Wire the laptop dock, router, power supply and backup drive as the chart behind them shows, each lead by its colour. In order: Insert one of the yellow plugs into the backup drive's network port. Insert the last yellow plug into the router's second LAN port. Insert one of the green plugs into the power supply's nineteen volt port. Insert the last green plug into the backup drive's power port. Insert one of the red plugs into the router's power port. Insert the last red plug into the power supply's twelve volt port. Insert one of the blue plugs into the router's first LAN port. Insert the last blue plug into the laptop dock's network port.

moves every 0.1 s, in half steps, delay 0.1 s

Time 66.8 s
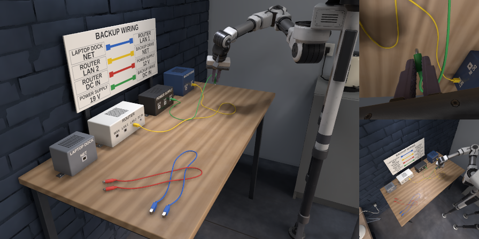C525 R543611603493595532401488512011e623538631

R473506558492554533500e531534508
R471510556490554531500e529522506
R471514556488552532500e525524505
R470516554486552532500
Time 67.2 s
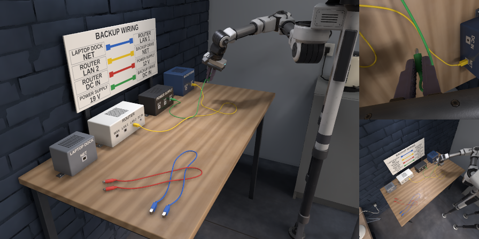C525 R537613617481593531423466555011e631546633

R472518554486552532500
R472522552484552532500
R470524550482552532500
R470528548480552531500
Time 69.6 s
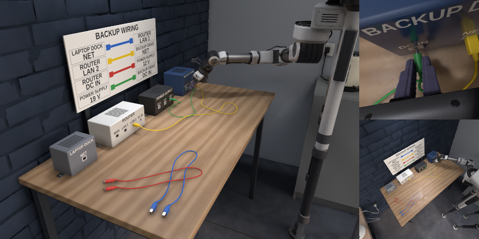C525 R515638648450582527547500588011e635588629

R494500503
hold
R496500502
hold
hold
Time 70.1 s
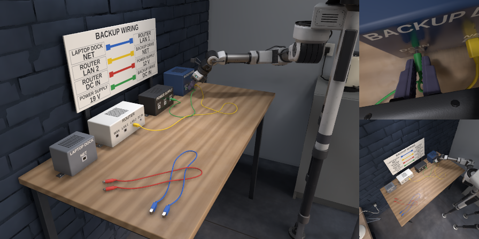C525 R514638649450583526547500588011e633588630

R493500505
R487498508
R483500510
R479500513
R479502513
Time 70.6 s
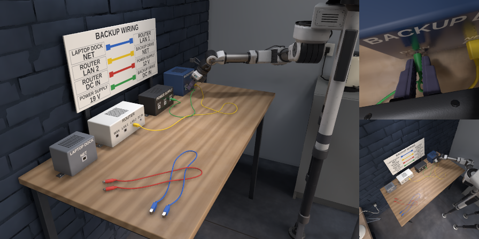C525 R513638649451583526547500588011e631588630

R479502513
R477500513
hold
R479500513
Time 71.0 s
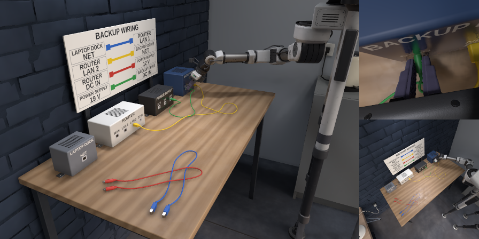C525 R513638650452584525547500588011e630587630

hold
hold
R487498510
R493496505
R498496502
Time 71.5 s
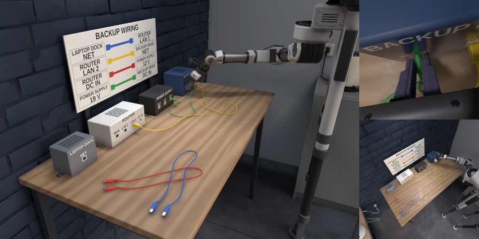C525 R512638650452584526547500588011e631587630

R502496500
hold
R502496500
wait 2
R502496500500502502516
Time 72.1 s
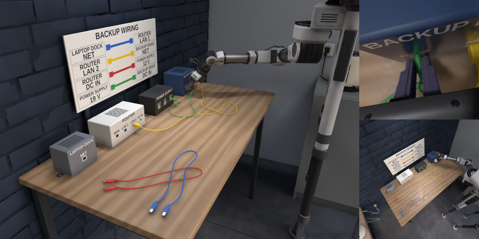C525 R512638650450582526547500588011e632588630

hold
hold
R504496500502500500500
hold
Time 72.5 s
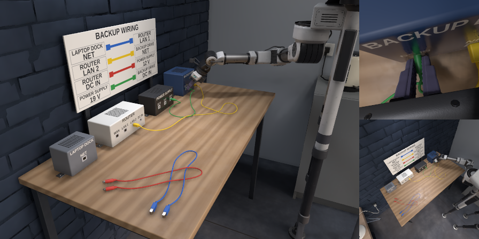C525 R512638650450582527547501588014e632589630

hold
hold
hold
hold
R511482495
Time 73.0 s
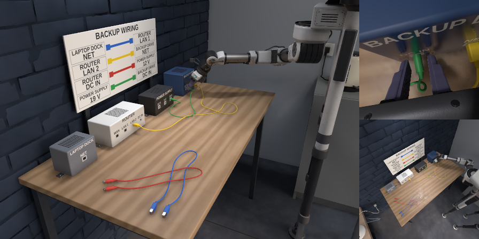C525 R513638650450582527547500588027e632588630

R525464487
R542448479
R555442471
R562442466
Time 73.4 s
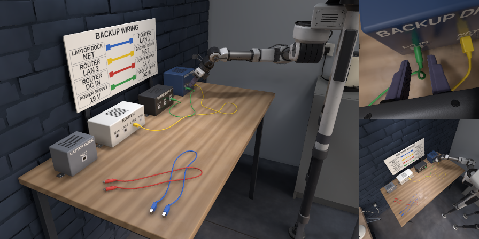C525 R520629646449582528548500588027e641584630

R564448466
R557458469498500498500
R547466474
R534476482
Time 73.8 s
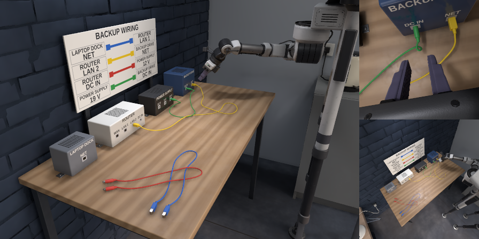C525 R531619640450582528548500588027e650581629

R525484487
hold
R504496498
hold
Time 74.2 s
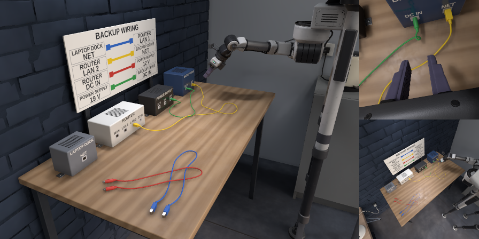C525 R537615637450582527548500588027e655579628

R500500500
hold
B499503500
B499508500
B500513500
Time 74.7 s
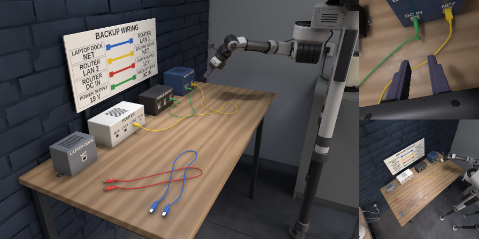C525 R537615636450582527548500588027e654579627

B500518500
B500523501
B499528501
B499532501
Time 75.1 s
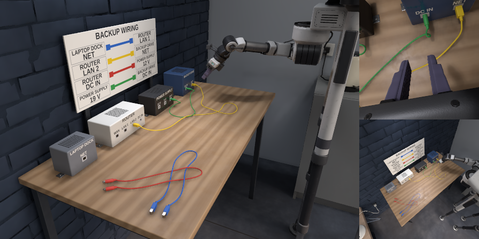C525 R532615628450582527547500588027e650579619

B499535500
B500538500
B499540501
B499541501
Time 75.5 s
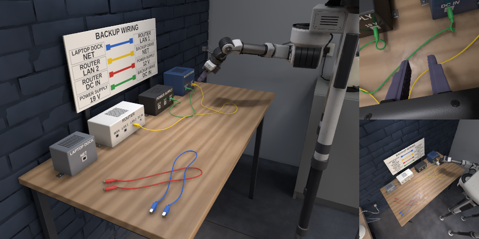C525 R526615616450582527547500588027e644579608

B499542501
B499542501
B499542501
B499540501
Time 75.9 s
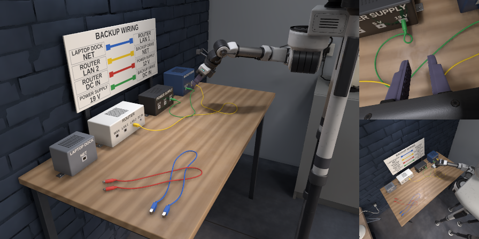C525 R517615599450582527547500588027e636579591

B499538501
B499536500
B500533500
B500529501
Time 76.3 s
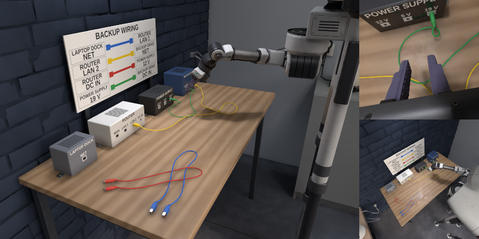C525 R510615584450582527547500588027e628579576

B500525501
B499520500
B499515500
B500509500
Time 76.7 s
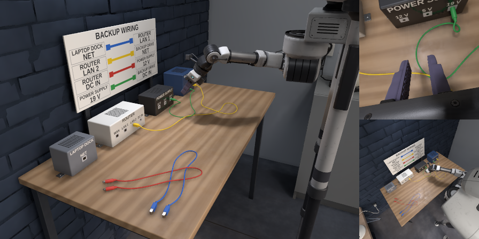C525 R504615573450582527547500588027e622579566

B500504500
hold
hold
hold
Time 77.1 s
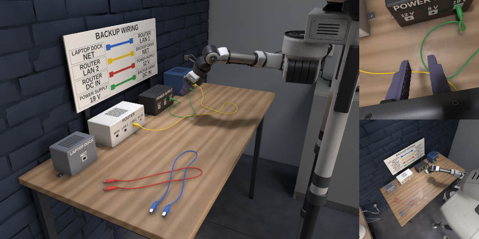C525 R503615571450582527547500588027e621579564

hold
R491502477500496500500
R479504448500494500500
R468508421500490500500
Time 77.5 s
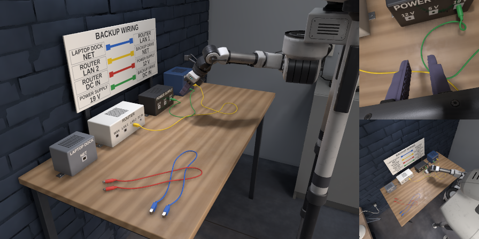C525 R502615568449582526545500589027e619580565

R462510406500488500500
R461510398500486500500
R461510396500486500500
R459510396500488500500
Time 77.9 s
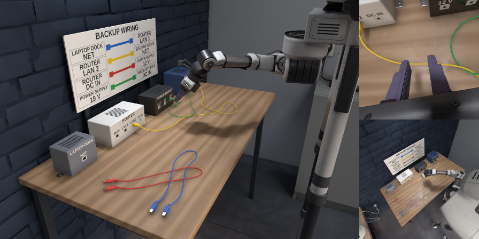C525 R495617550447582522538500592027e610581566

R457510399500488500500
R457510400500486500500
R459512398500486500500
R459512398498486500500
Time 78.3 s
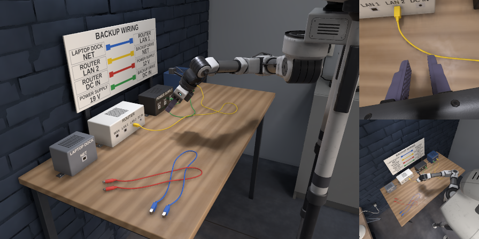C525 R484620525445582516528500596027e587584566

R457512399500486500500
R457512399500486500500
R457512400500488500500
R457514400500488500500
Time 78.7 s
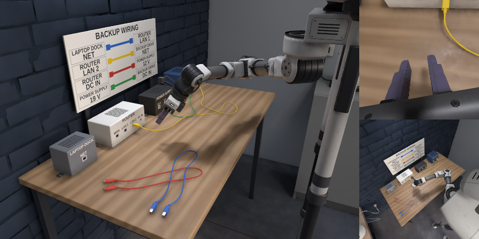C525 R474622503444582510518500598027e567586560

R455514399500486500500
R455514401500486500500
R455516401498486500500e421504449
R454518403498486502500e425502445
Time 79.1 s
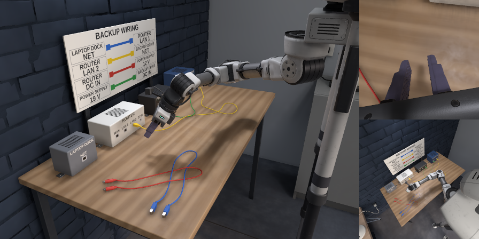C525 R466625484444583506509499600027e552587552

R454518403500488502500
R452522403500488500500
R452524407500486500500
R456526423500488502500
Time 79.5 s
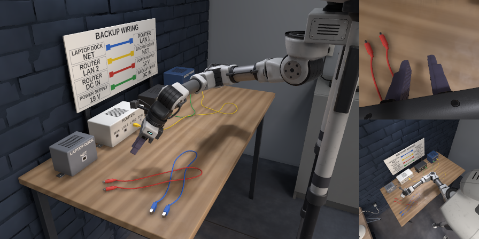C525 R455630463444583500500500600027e535588539

R461524442498492502500
R469522464498494502500
R479520480500494500500
R489512491
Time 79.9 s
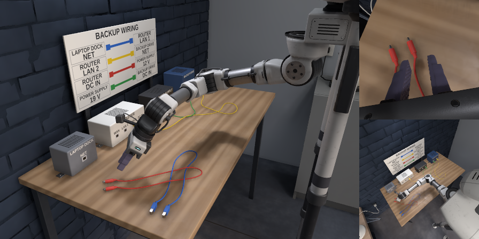C525 R446636449443582496492500600027e526590527

hold
hold
hold
hold
R494508499500494500500
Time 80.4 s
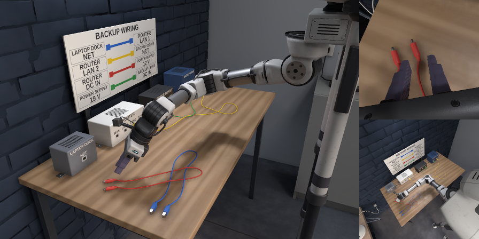C525 R445637448444582495491500600027e526590527

R485516496500488502500
R475524493500480502500
R470530490500476500500
R475530491500482500500
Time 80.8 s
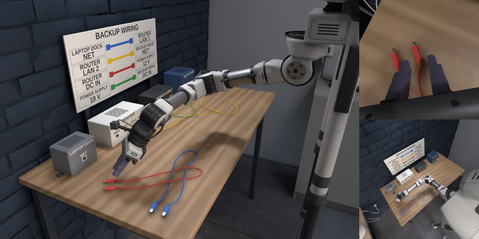C525 R441641447444582489480499598027e526590526

R483528494
R492522497
R496516499
R498508498
